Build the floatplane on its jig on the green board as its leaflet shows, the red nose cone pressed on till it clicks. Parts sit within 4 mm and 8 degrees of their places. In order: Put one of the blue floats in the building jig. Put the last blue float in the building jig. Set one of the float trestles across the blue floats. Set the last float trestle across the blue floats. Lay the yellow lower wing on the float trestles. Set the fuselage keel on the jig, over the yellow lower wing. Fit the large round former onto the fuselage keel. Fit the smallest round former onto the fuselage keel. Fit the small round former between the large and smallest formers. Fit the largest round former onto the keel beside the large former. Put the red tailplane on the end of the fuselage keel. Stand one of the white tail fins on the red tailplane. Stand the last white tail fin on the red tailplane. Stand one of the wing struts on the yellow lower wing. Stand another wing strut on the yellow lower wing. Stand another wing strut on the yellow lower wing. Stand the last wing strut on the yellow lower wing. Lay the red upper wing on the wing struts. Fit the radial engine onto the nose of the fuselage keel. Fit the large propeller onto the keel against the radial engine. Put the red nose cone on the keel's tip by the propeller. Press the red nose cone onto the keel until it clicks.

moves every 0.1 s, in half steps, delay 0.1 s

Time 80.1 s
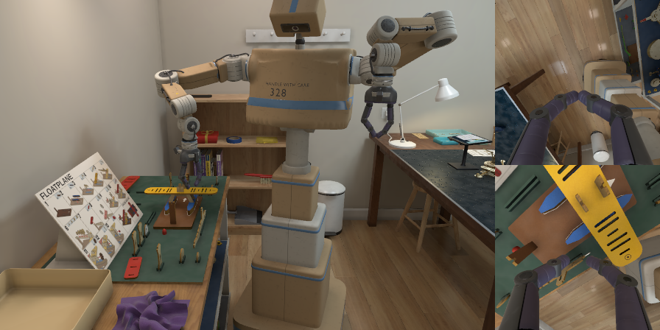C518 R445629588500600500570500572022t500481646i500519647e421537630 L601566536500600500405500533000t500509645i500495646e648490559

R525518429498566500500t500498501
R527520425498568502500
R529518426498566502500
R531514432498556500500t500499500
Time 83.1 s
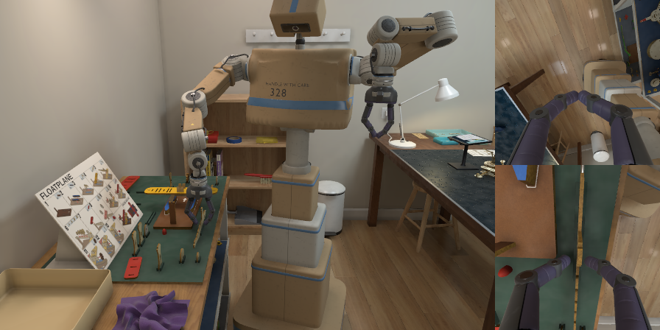C518 R456654561500600500600500498018t500482646i500517647e450554605 L601566536500600500405500533000t500509645i500495646e648490560

Rt500505500i500495500
Rt500505500i500495500
Rt500505500i500495500
Rt500505500i500495500
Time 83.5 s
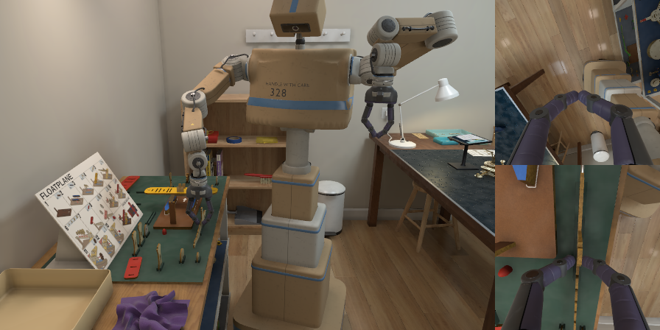C518 R456654561500600500600500498005t500490646i500511647e450554606 L601566536500600500405500533000t500509645i500495646e648490560

Rt500501500i500499500
Rt500511494i500483491
Rt500521487i500467479
R499494504t500528481i500458468
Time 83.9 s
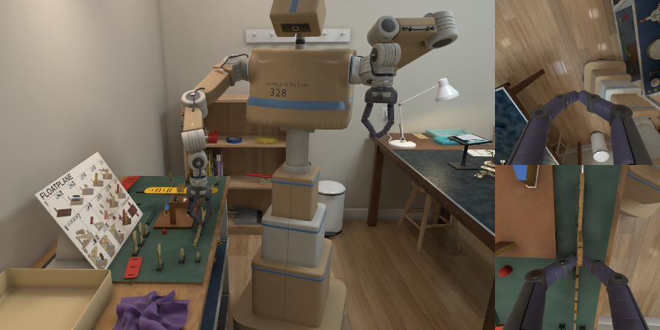C518 R456654561500600500600500498000t500492646i500509647e450554606 L601566536500600500405500533000t500509645i500495646e648490560

R499480504i500459469
R499462504
R492444511
R485430522500500498500t500526483
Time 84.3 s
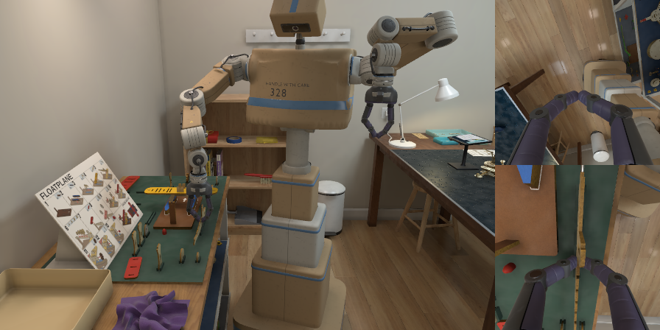C518 R456650561500600500600500498000t500494644i500508646e447552606 L601566536500600500405500533000t500509645i500495646e648490560

R474426539501500496500
R461430555501500496500e432456546
R455446570501500496500e433456555
R451460582503500494500e437462567
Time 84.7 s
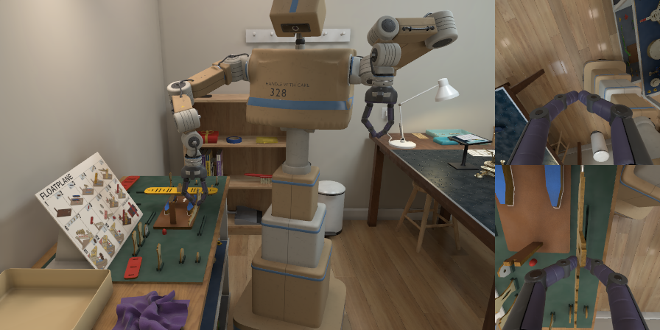C518 R450636567501600499600499498000t500494644i500508646e434544614 L601566536500600500405500533000t500509645i500495646e648490560

R452470588503500494500
R452474588
R450476588501500496500
R449476583
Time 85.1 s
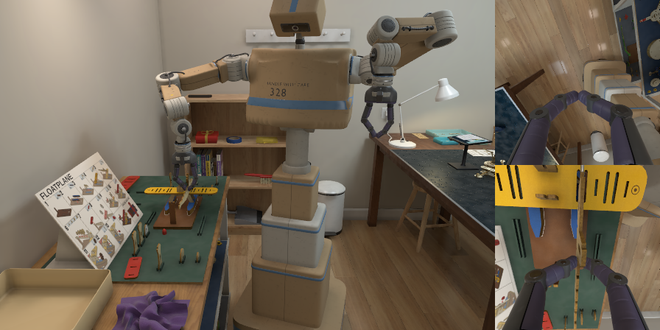C518 R440629585504600500600496498000t500494644i500508646e420538631 L601566536500600500405500533000t500509645i500495646e648490560

R457484572
R467494556
R483498530
R497498510502500498500
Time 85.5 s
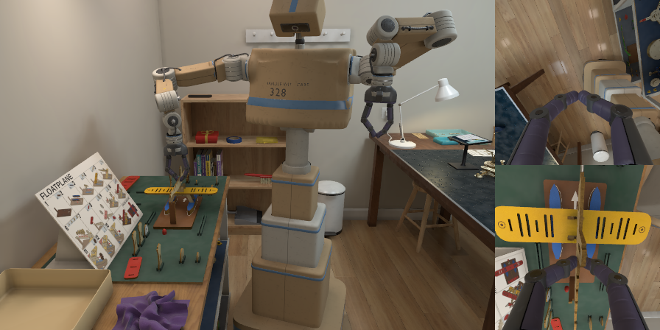C518 R430626600505600499600495498000t500494644i500508646e414535647 L600566536500600500405500533000t500509645i500495646e648490559

hold
hold
hold
hold
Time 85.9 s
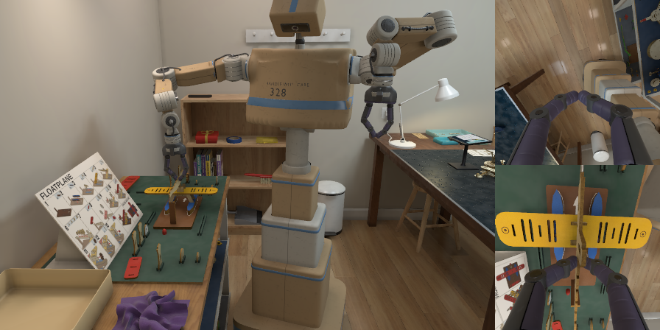C518 R429626601506600500600494498000t500494644i500508646e414535648 L600566536500600500405500533000t500509645i500495646e648490559

hold
R504496501
hold
hold
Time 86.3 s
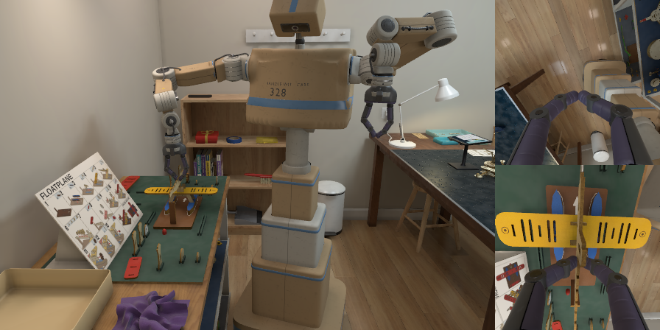C518 R430626601506600500600494498000t500494644i500508646e414535648 L600566536500600500405500533000t500509645i500495646e648490559

R502498502
hold
R501504504498500500500
R501512504
R501514504498500500500
hold
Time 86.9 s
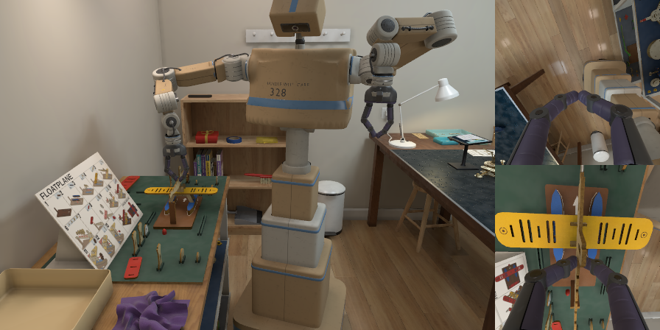C518 R429628601506600500600494498000t500494644i500508646e414535648 L601566536500600500405500533000t500509645i500495646e648490559

R502500502498500500500
hold
hold
hold
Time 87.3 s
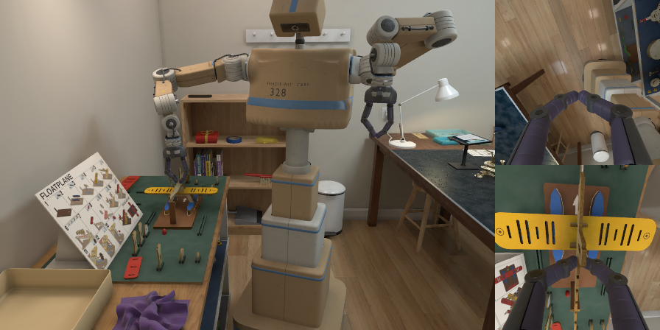C518 R429629601506600499600494498000t500494644i500508646e414536649 L601566536500600500405500533000t500509645i500495646e648490559

R504496501500500498500
hold
R504496501
hold
hold
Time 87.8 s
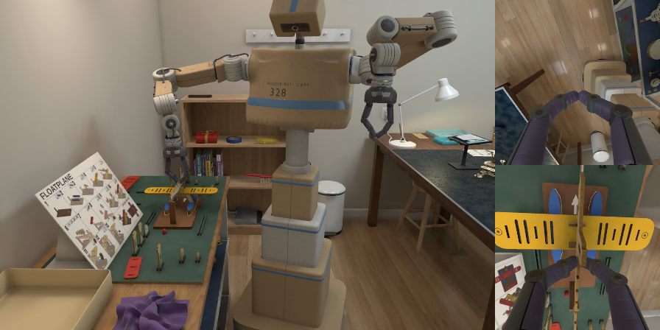C518 R430629601507600499600493498000t500494644i500508646e414536649 L600566536500600500405500533000t500509645i500495646e648490559

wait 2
R500498502502500500500
hold
Rt500526484i500459468
R500496502500500502500
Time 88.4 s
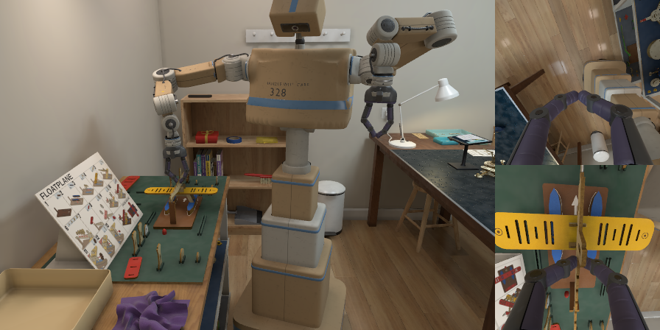C518 R430629601507600500600493498000t500494644i500508646e414536648 L600566536500600500405500533000t500509645i500495646e648490559

hold
hold
hold
R504502501
R506508501
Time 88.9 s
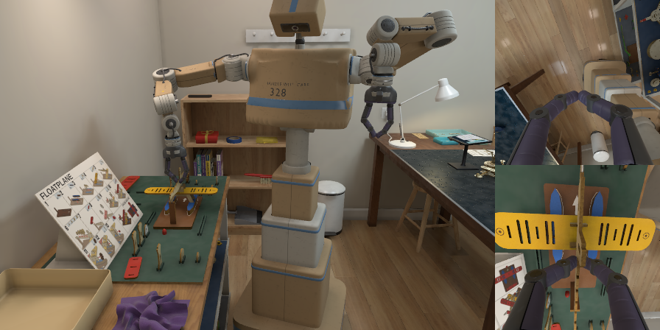C518 R430629601507600500600493498000t500494645i500508646e414536648 L601566536500600500405500533000t500509645i500495646e648490559

R504510501
R502506502
R502502502
hold
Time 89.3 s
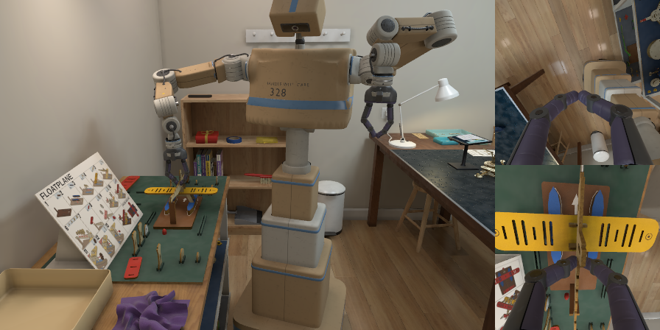C518 R430631601507600500600493498000t500494645i500508646e414537647 L600566536500600500405500533000t500509645i500495646e648490559

hold
hold
R500504502
R500510502
R502512502
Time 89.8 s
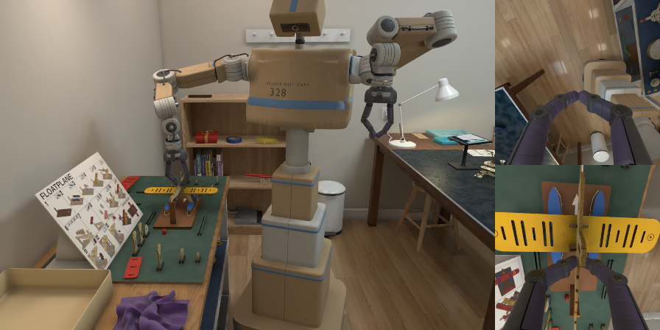C518 R430632601507600500600493498000t500494645i500508646e415537647 L601566536500600500405500533000t500509645i500495646e648490559

R502510502
R502506502
hold
hold
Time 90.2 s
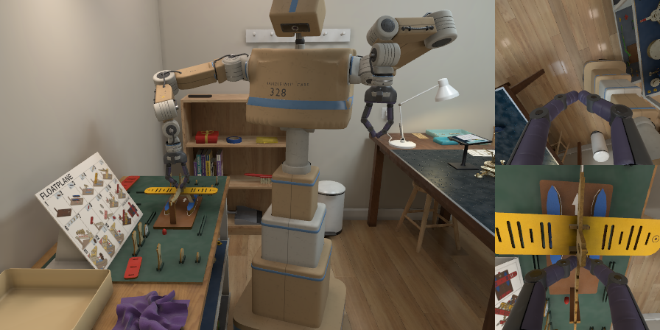C518 R430635601507600500600493498000t500494645i500508646e415539647 L601566536500600500405500533000t500509645i500495646e648490559

hold
Rt500514493i500476487
Rt500500499i500499500
Rt500498500i500502500
Rt500496500i500504500
Rt500490500i500510499
Rt500478500i500523499
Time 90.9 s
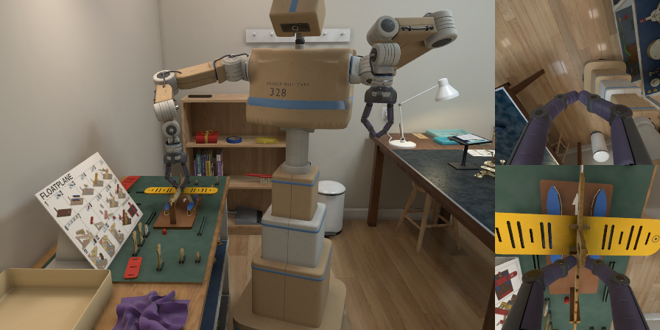C518 R430635601507600500600493498005t500490645i500511646e415539647 L601566536500600500405500533000t500509645i500495646e648490559

Rt500481501i500518500
Rt500489501
Ri500503501
hold
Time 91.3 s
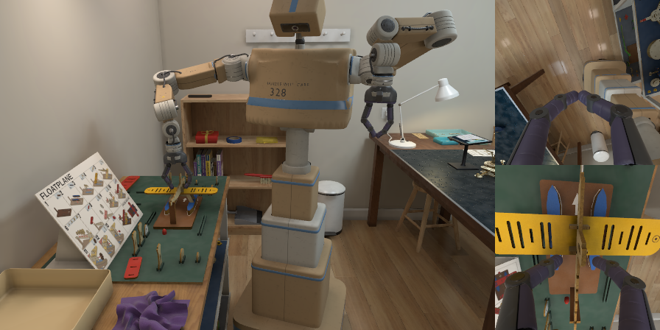C518 R430635601507600500600493498044t500470646i500530647e415539647 L601566536500600500405500533000t500509645i500495646e648490559

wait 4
R500490502
R500480502
R497464506500508498500
R494444513503524496500
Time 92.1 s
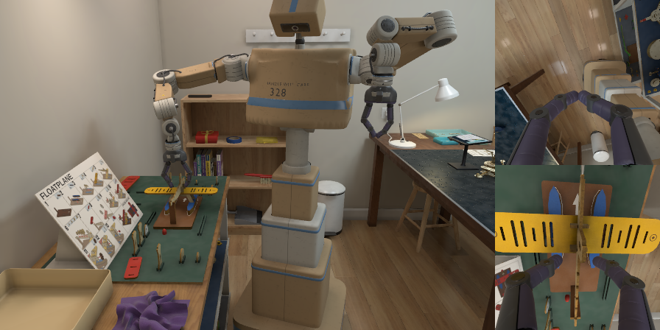C518 R429632601507600500600493497044t500470646i500530647e415538647 L600566536500600500405500533000t500509645i500495646e648490559

R484434528503538492500
R473436546505548491500
R467452560508554489500
R464476567508556489500
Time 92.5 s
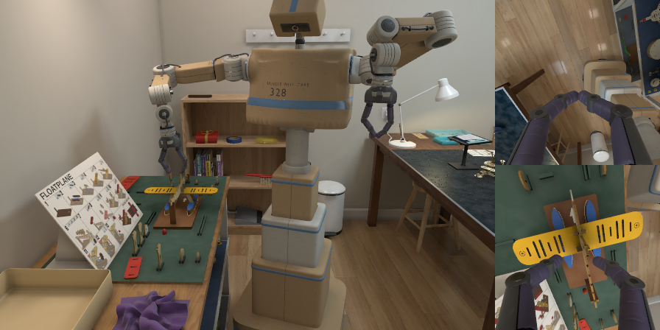C518 R425619608512599499594489467044t500470646i500530647e412532656 L601566536500600500405500533000t500509645i500495646e648490559

R461500569510558489500
R464520567510558487500
R466534564512558488500
R469544558512556490500
